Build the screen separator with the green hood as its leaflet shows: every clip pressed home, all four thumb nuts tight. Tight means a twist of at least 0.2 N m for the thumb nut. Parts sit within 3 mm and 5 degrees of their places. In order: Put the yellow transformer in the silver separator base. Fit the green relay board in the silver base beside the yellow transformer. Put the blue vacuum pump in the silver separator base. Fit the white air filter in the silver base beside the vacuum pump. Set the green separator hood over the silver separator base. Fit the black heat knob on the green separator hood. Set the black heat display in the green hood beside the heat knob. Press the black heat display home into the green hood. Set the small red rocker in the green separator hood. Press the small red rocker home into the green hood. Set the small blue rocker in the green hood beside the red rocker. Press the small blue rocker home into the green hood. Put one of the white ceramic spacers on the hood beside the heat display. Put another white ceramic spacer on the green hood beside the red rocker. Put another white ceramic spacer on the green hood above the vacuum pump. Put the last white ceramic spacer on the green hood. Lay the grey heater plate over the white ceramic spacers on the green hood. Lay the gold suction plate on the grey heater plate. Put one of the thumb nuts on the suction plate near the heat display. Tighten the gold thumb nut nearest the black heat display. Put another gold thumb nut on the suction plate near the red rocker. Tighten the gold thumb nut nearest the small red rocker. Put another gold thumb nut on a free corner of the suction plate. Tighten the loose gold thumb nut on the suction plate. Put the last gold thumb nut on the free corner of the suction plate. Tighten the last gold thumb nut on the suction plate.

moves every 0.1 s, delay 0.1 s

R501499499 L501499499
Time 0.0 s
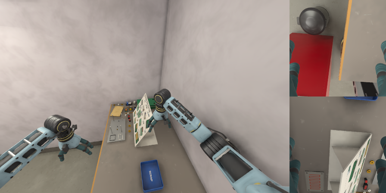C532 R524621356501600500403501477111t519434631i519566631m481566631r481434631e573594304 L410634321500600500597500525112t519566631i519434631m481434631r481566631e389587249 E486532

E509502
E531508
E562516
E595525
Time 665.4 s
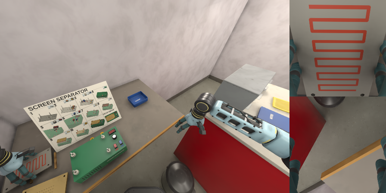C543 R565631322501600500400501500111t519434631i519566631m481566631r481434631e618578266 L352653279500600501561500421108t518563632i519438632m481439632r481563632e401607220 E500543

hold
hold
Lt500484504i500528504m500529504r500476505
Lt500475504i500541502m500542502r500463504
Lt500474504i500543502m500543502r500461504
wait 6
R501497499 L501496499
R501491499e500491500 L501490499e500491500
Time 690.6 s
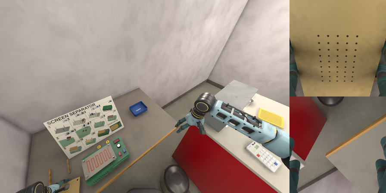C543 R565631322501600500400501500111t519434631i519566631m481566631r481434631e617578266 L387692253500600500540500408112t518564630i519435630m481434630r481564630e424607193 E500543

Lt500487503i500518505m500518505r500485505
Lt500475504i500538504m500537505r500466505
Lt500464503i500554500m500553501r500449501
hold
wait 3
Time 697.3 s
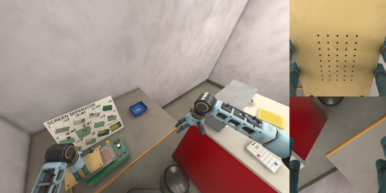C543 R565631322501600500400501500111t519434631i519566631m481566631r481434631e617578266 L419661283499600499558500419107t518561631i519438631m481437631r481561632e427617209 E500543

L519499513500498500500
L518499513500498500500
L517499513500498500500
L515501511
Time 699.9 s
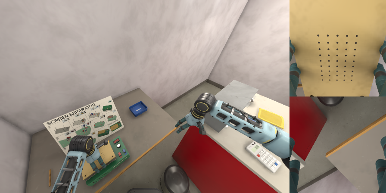C543 R565631322501600500400501500111t519434631i519566631m481566631r481434631e617578266 L431667292499600499561500420107t518561631i519438631m481437631r481561632e431620217 E500543

L500502499
L500502499
L500502499
L500502499
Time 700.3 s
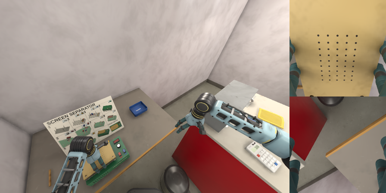C543 R565631322501600500400501500111t519434631i519566631m481566631r481434631e617578266 L431668292499600499561500420107t518561631i519438631m481437631r481561632e431620217 E500543

L500502499
L500502499
L500503499
L500503499
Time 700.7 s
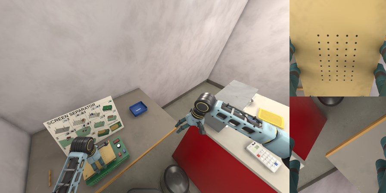C543 R565631322501600500400501500111t519434631i519566631m481566631r481434631e617578266 L431669292499600499561500420107t518561631i519438631m481437631r481561632e431620217 E500543

L500502499
hold
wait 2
L500499499
L500500499
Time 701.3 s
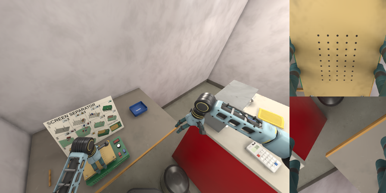C543 R565631322501600500400501500111t519434631i519566631m481566631r481434631e617578266 L431670292499600499561500420107t518561631i519438631m481437631r481561632e431620216 E500543

hold
L499501499
L499501499
L499501499
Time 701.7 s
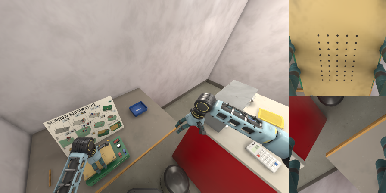C543 R565631322500600500400500500111t519434631i519566631m481566631r481434631e617578266 L431671293499600499561500420101t518558632i519441632m481441632r481558632e431620216 E500543

L500498499t500468501i500550497m500550498r500451498
Lr500451497
Li500550496m500549497
Lt500468500m500550497
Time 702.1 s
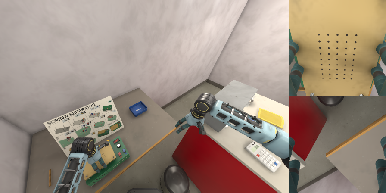C543 R565631322500600500400500500111t519434631i519566631m481566631r481434631e617578266 L431670293498600500560501420099t518557632i519442632m481441632r481557632e431620217 E500543

hold
Li500551496m500550497r500451496
L498504500t500472501i500545499m500544499r500457499
Lt500489502i500518503m500518503r500482502
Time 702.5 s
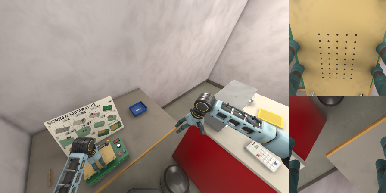C543 R565631322500600500400500500111t519434631i519566631m481566631r481434631e617578267 L431670293498600501560502420099t518557631i519442631m481441632r481557632e430620217 E500543

Lt500502500i500499500m500499500r500501500
Lt500506500i500495500m500495500r500505500
Lt500513498i500488498m500487497r500513497
Li500490498m500489497r500512496
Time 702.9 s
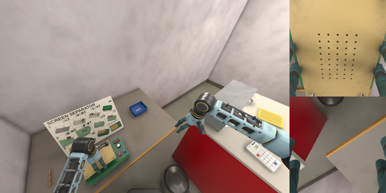C543 R565631322500600500400500500111t519434631i519566631m481566631r481434631e617578267 L431670293498600500561501420109t518562630i519437631m481437631r481562632e430620217 E500543

Lt500506498i500494498m500495498r500506497
Li500499499r500502499
Lt500499500
hold
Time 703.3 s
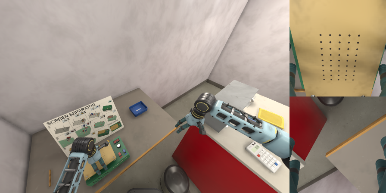C543 R565631322501600500400501500111t519434631i519566631m481566631r481434631e617578266 L431671293499600500561500420112t518571628i519430629m481430629r481570629e431620216 E500543

hold
hold
hold
hold
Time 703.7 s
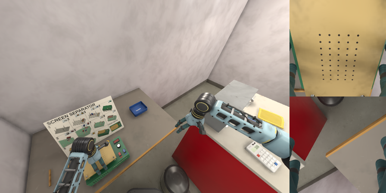C543 R565631322500600500400500500111t519434631i519566631m481566631r481434631e617578266 L431671293499600499561500420112t518570629i519430629m481430629r481570629e431620216 E500543

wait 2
L500496499
L499492499
L499486499
L499482499
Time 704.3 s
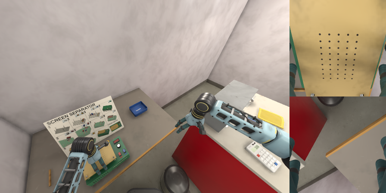C543 R565631322500600500400500500111t519434631i519566631m481566631r481434631e617578266 L431669293499600500561500420112t518570629i519430629m481430629r481570629e431620217 E500543

L499477500
L498474502
L495475505
L494478508
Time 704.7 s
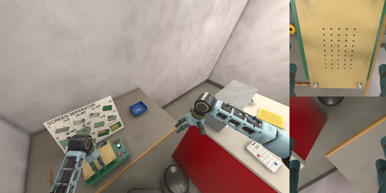C543 R565631322500600500400500500111t519434631i519566631m481566631r481434631e617578266 L431663293499600500561500420112t518570629i519430629m481430629r481570629e430621218 E500543

L494485506
hold
hold
hold
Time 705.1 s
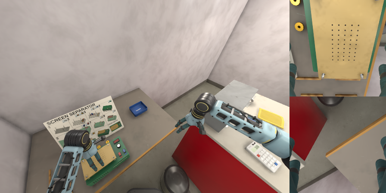C543 R565631322500600500400500500111t519434631i519566631m481566631r481434631e617578266 L429657295499600500561500420112t518570629i519430629m481430629r481570629e429621221 E500543

L500499499
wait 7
Lt500499501i500501501m500501501r500499501
Lt500497502i500502502m500502502r500497502
Lt500496502i500503502m500503502r500496502
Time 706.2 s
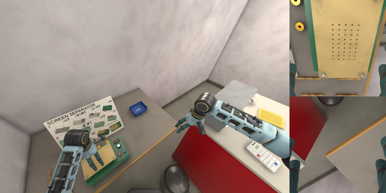C543 R565631322500600500400500500111t519434631i519566631m481566631r481434631e617578266 L429657295499600499561500420112t518570629i519430629m481430629r481570629e429621221 E500543

Li500503502m500503502
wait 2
Lm500501500
hold
L498500501500497500500t500488501i500511500m500511500r500489501
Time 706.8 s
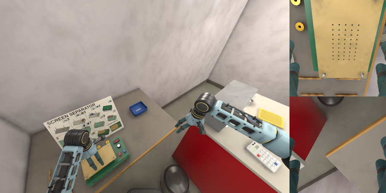C543 R565631322500600500400500500111t519434631i519566631m481566631r481434631e617578266 L429657295499600499561500420112t518566631i519434631m481434631r481567631e429621221 E500543

L496501504501490500500t500487501i500512500m500512500r500487501
L494502507502483500500t500488500i500511500m500511500r500488500
L494502509502479500500t500490499i500510499m500510499r500490499
L493502510502478500500t500490498i500510499m500510499r500490499
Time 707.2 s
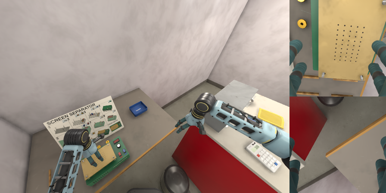C543 R565631322501600500400501500111t519434631i519566631m481566631r481434631e617578266 L428658297499600500570501428091t518553632i519445632m481446632r481554632e431622222 E500543

L493502510502478500500t500489492i500510497m500510496r500490496
L492501511502477500500t500486485i500511489m500512489r500489489
L492501511502477500500t500484483i500515484m500517483r500484484
L492501511502477500500t500487487i500516484m500515484r500485484
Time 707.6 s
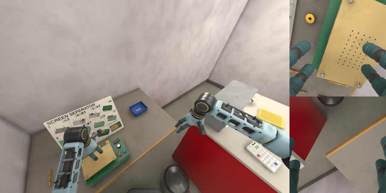C543 R565631322500600500400500500111t519434631i519566631m481566631r481434631e617578266 L426658301499600502587502451056t518533618i519461623m481462623r481538623e436623227 E500543

L493502510502477500500t500493493i500513487m500512487r500488487
L493502510502477500500i500508492m500504495r500495494
L493502510503477500500t500499498i500503497m500503497r500497497
L493502510503478500500t500500499i500499500m500501500r500499500
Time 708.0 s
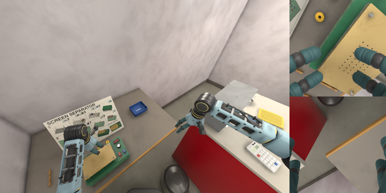C543 R565631322500600500400500500111t519434631i519566631m481566631r481434631e617578266 L424659304499600504596502472036t518526611i519474611m481473612r481527612e440624230 E500543

L493502510502478500500t500497499i500504499m500505498r500495498
L492502510502478500500t500500499i500501498m500501498r500498498
L493502511502477500500t500497499i500504498m500504498r500496498
L492502511502477500500t500501500i500499499m500499499r500501499
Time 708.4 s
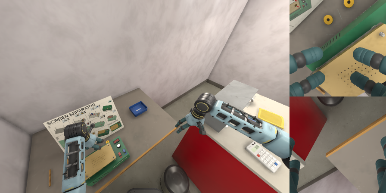C543 R565631322500600500400500500111t519434631i519566631m481566631r481434631e617578266 L421660308498600506600502500033t518525609i519476610m481476610r481524610e445624235 E500543

L492501511502477500500m500499500
L492501510502477500500
L492501510502477500500
L492502510502477500500
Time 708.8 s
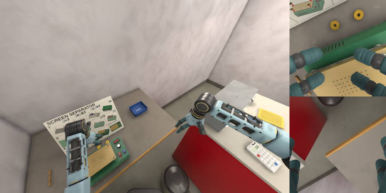C543 R565631322500600500400500500111t519434631i519566631m481566631r481434631e617578266 L419660312497600507596501526034t518525610i519475609m481475610r481525609e448623239 E500543

L493502510502478500500
L493502510502478500500e506498513
L493501510502478500500
L493504510502480501500
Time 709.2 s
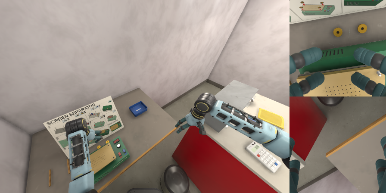C543 R565631322500600500400500500111t519434631i519566631m481566631r481434631e617578266 L417661315495600508587500550034t518525610i519475609m481475610r481525609e450623244 E500543

L493512509
L494518508
L494523507501498500500
L494524507
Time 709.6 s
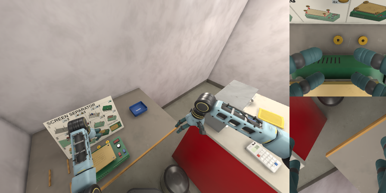C543 R565631322500600500400500500111t519434631i519566631m481566631r481434631e617578266 L415666319494599508581500559034t518525610i519475609m481475610r481525609e451622246 E500543

L494525507
L494521505
L496514503
hold
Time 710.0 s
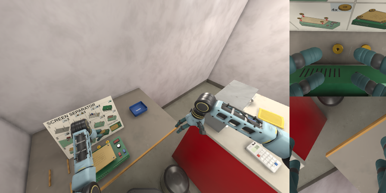C543 R565631322500600500400500500111t519434631i519566631m481566631r481434631e617578265 L413673321494599508581500559034t518525610i519475609m481475610r481525609e449622248 E500543

hold
hold
hold
hold
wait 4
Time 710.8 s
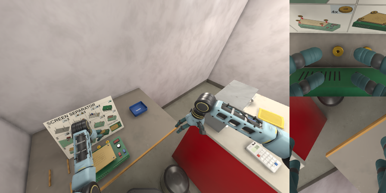C543 R565631322500600500400500500111t519434631i519566631m481566631r481434631e617578266 L413674321494599509581500559034t518525610i519475609m481475610r481525609e449622248 E500543

L500508498
L500516498501500501500
L500523498
L500526499502500501500
L500526499502500501500
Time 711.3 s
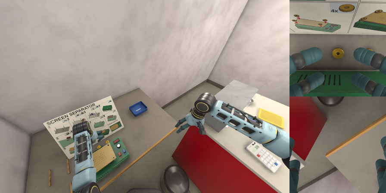C543 R565631322500600500400500500111t519434631i519566631m481566631r481434631e617578266 L413678321493599509581500559034t518525610i519475609m481475610r481525609e449622247 E500543

L500526498503500502500
L500526498
L500526498
L500523498502500501500
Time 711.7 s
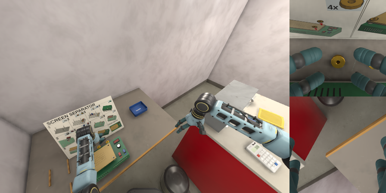C543 R565631322500600500400500500111t519434631i519566631m481566631r481434631e617578266 L413687321492599511581500559034t518525610i519475609m481475610r481525609e449622246 E500543

L500518499
L500511499
hold
hold
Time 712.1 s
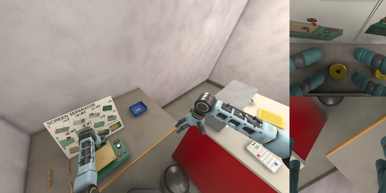C543 R565631322500600500400500500111t519434631i519566631m481566631r481434631e617578266 L413693321491599512581500559034t518525610i519475609m481475610r481525609e449622246 E500543

hold
hold
L499501500
L499502501
L499503501
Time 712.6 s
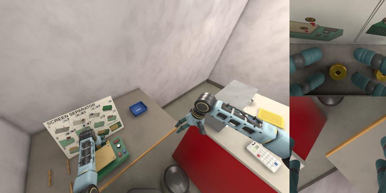C543 R565631322500600500400500500111t519434631i519566631m481566631r481434631e617578266 L413694321491599513581500559034t518525610i519475609m481475610r481525609e449622246 E500543

L500503500
L500503500
L499503499
L499503499
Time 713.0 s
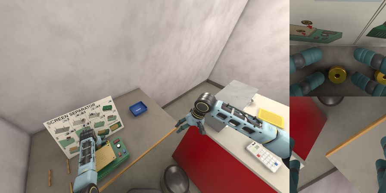C543 R565631322500600500400500500111t519434631i519566631m481566631r481434631e617578266 L413695321491599513581500559034t518525610i519475609m481475610r481525609e449622247 E500543

L500503499
L500503499
L500500499
hold
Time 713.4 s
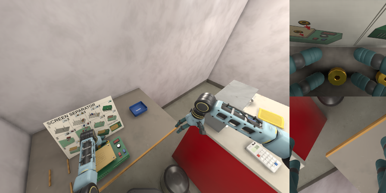C543 R565631322500600500400500500111t519434631i519566631m481566631r481434631e617578266 L413696321491599512581500559034t518525610i519475609m481475609r481525609e448622247 E500543

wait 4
Lt500499500i500501500m500501500r500499500
Lt500489500i500512500m500512500r500488500
hold
Lt500496499i500504499m500504499r500496499
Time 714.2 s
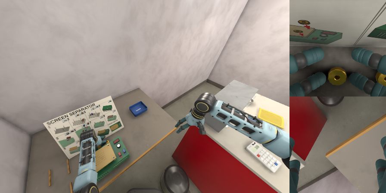C543 R565631322500600500400500500111t519434631i519566631m481566631r481434631e617578266 L413696321491599512581500559019t518518610i519482610m481482610r481518610e448622247 E500543

Lt500500498i500502498m500503498r500497498
Lt500500498i500501498m500504497r500496497
Lt500497499i500504498m500506497r500494497
hold
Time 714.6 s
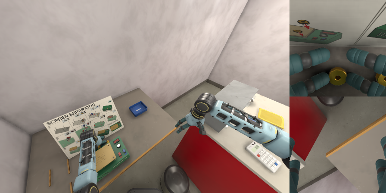C543 R565631322500600500400500500111t519434631i519566631m481566631r481434631e617578266 L413696321491599512581500559017t518517608i519484608m481482609r481518609e448622247 E500543

Li500502499
hold
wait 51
L499496499
L499492499
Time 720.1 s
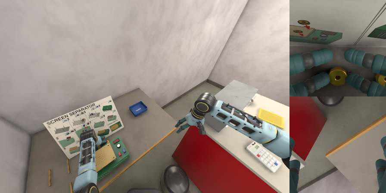C543 R565631322500600500400500500111t519434631i519566631m481566631r481434631e617578266 L413696321491599513581500559012t518515608i519487607m481482609r481518609e449622247 E500543

L500489499
L500487499
L500484499
L499480499
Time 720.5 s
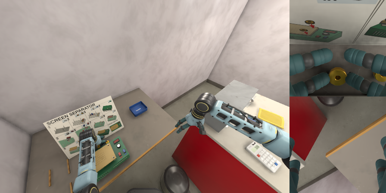C543 R565631322500600500400500500111t519434631i519566631m481566631r481434631e617578266 L413692321491599513581500559012t518515608i519487607m481482609r481518609e449622246 E500543

L500474499
L500468499
L500463499
L500463499
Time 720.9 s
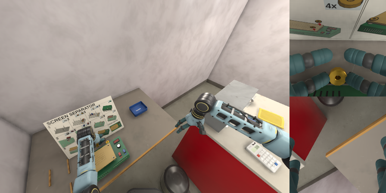C543 R565631322501600500400501500111t519434631i519566631m481566631r481434631e617578266 L413684321491599513581500559012t518515608i519487607m481482609r481518609e451622245 E500543

L500473499
hold
hold
hold
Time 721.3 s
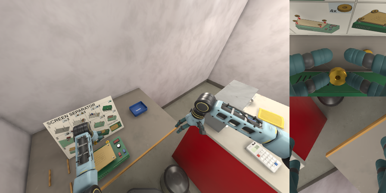C543 R565631322500600500400500500111t519434631i519566631m481566631r481434631e617578266 L413676321491599513581500559012t518515608i519487607m481482609r481518609e452622246 E500543

L499499499
hold
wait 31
L502492500
L505484500
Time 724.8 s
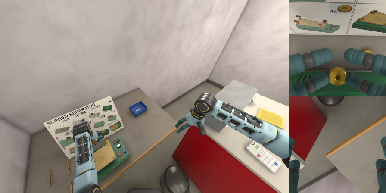C543 R565631322500600500400500500111t519434631i519566631m481566631r481434631e617578266 L413675321491599513581500559012t518515608i519487607m481482609r481518609e452622246 E500543

L507478501
L508477500e502500501
L513480498e499501496
L520485496e498502490
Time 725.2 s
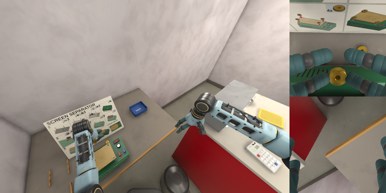C543 R565631322500600500400500500111t519434631i519566631m481566631r481434631e617578266 L415670322491599513581500559012t518515608i519487607m481482609r481518609e453622246 E500543

L525490494
L528493493e502501487
L529494492e501501486
L529493492
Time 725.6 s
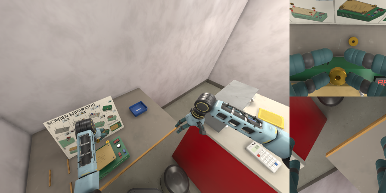C543 R565631322501600500400501500111t519434631i519566631m481566631r481434631e617578266 L424665320490599513581500559012t518515608i519487607m481482609r481518609e453622241 E500543

L526496492e499501488
L524498493e496502489
L522500494
L521501495
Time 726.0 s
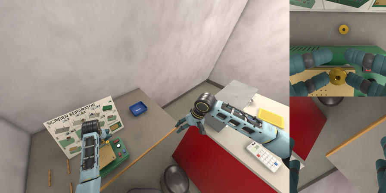C543 R565631322500600500400500500111t519434631i519566631m481566631r481434631e617578266 L431664318490599513581500559012t518515608i519487607m481482609r481518609e453623238 E500543

L515501497
hold
hold
hold
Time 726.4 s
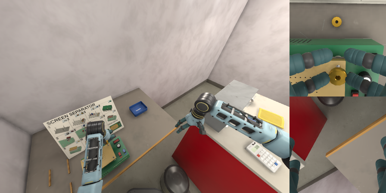C543 R565631322500600500400500500111t519434631i519566631m481566631r481434631e617578266 L437664317491599513581500559012t518515608i519487607m481482609r481518609e454623236 E500543

hold
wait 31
L500503497
L500507496
L500510496
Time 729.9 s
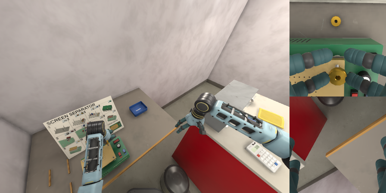C543 R565631322500600500400500500111t519434631i519566631m481566631r481434631e617578266 L437665317491599513581500559012t518515608i519487607m481482609r481518609e455623236 E500543

L500510496
L499507497
hold
hold
